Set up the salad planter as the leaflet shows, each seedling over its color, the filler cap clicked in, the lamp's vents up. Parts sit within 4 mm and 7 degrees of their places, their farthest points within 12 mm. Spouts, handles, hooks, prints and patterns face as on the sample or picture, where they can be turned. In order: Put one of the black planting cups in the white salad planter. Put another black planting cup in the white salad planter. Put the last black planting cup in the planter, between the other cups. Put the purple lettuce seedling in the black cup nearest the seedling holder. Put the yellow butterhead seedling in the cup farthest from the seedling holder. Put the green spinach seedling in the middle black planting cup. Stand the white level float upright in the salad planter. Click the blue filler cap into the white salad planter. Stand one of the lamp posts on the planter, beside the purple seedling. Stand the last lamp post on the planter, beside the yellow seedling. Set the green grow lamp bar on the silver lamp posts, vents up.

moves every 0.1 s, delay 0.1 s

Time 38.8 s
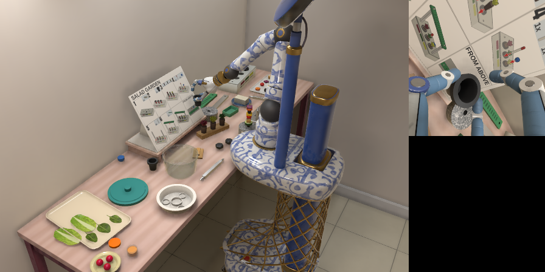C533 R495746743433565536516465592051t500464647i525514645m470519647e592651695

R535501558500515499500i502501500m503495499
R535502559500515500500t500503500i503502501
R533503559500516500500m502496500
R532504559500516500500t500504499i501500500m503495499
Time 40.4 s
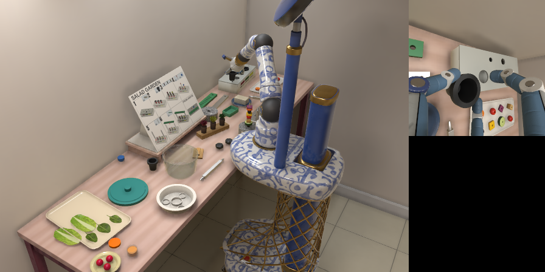C533 R549757844484566573582468547053t500463647i527516646m469519647e567676727

R519505548502512499500t500504499i500499500m504495499
R513503534501508499500t500506499i497498499m506494498
R505501518501505500500t500507499i496497499m508493498
hold
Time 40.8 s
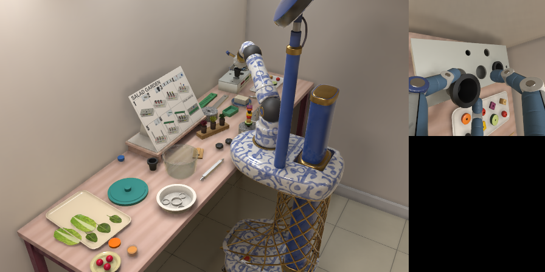C533 R555758859493566575587467536051t500464647i526515645m470519647e560691735

R498499501t500505499i499499500m506493498
Rt500504499i501501501m503493499
Rt500503499i503502501m502494499
R499501501501500499500i503502501m501496499
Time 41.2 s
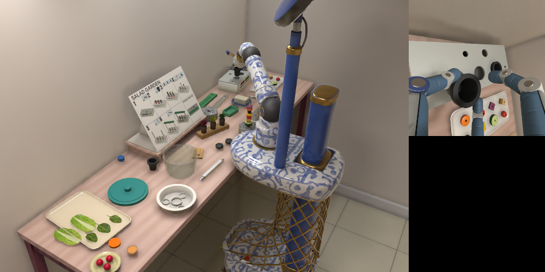C533 R555758859494565575587467536051t500464647i526514646m470519647e559692735

R499505507501500498500t500503499i503502500
R498511513502500498500m502497499
R497517516502500497500i501501500m503496499
R497519513t500505499i498499499m506494498
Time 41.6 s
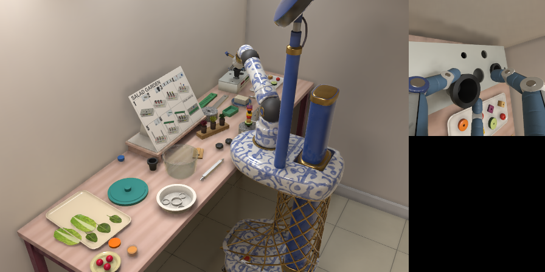C533 R554762864496564577586464535054t500464646i528516646m469519647e558699737

R498520508t500506499i495497499m508493498
R500520503501500499500t500507499m509492498
R500519500m507493498
R499516499t500506499i499500500m505493498
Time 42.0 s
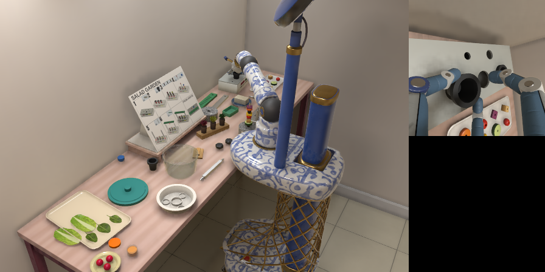C533 R554771866497564577586462535049t500464647i524514645m471519647e557707740

R500510500t500504499i502501501m503494499
Ri503502501m502495499
Rt500503499i504502501m501495499
Rm501496499
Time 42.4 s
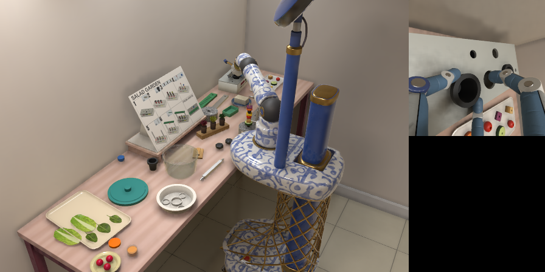C533 R554773866497563577586462535052t500464647i526515646m470519647e557708740

Rt500502499i503502500
Rm502497499
Rt500501500i501500500m501498500
Rt500501500i499499500m500500501
Rt500499500i499499500m499500500
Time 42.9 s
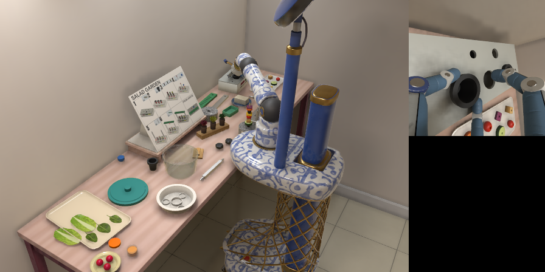C533 R554773866497563577586462535055t500463647i529516646m469519647e557708740

Rt500499500i500501500m499501500
Rt500497500i502501500m498501499
Rt500497500i503502500m497501500
Rt500494500i509505501m495503500
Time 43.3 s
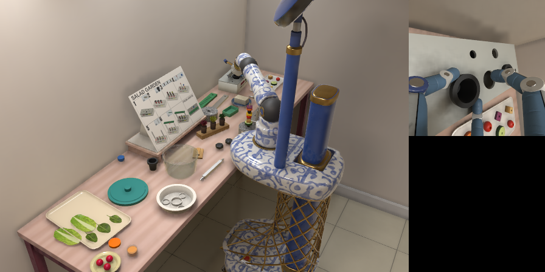C533 R554773866497563577586462535058t500461647i529517646m467520647e557708740

Rt500496500m496502500
hold
hold
hold
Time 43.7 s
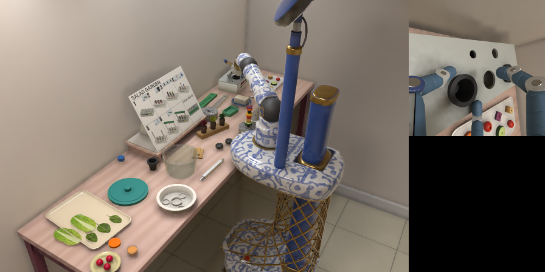C533 R554773866497563577586462535070t500457647i537521647m463522647e557708740

hold
R500489495t500496500i504502500m497501500
R498480488
R493479470
R488487453
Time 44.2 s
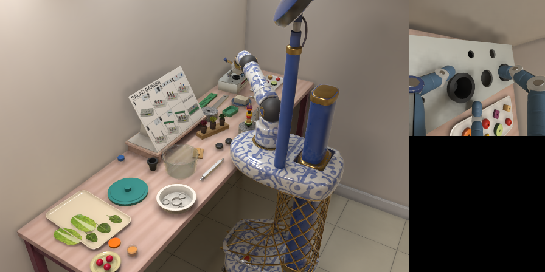C533 R553768862497563578586462534076t500454647i540523647m460523647e556697736

R484491440
R483493436
R482493436499499500500
R483493436
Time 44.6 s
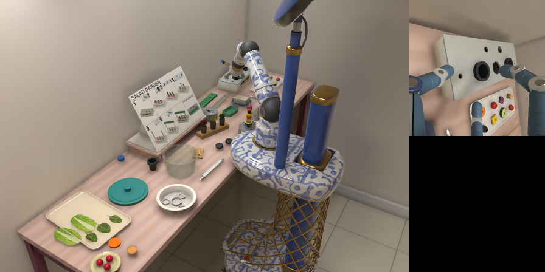C533 R547764838497563578586462534077t500453647i540523647m460523647e556675723

R483493436
R483494436
R483494437
R484494437
